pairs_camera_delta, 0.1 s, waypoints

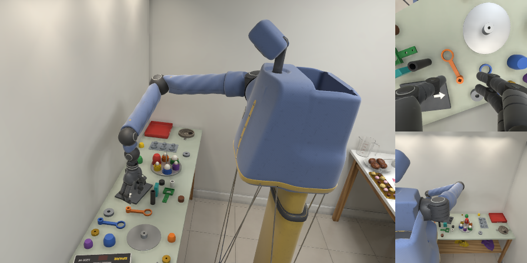R -344 344 1590, -7 88 46, -55 35 -76, 65, tips 0 -45 176, 15 43 178, -15 43 178. Base. Camera 1979, 8 -89 -46

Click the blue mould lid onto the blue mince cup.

position x=-35 y=+30 z=-60 rotation rx=+0.2 ry=-6.2 rz=-2.8 grip=+1 thumb thumb_x=+0 thumb_y=-1 thumb_z=+0 index index_x=+0 index_y=+1 index_z=+0 middle middle_x=+0 middle_y=+1 middle_z=+0 | base forward=+0 left=+1 turn_left=+0.0
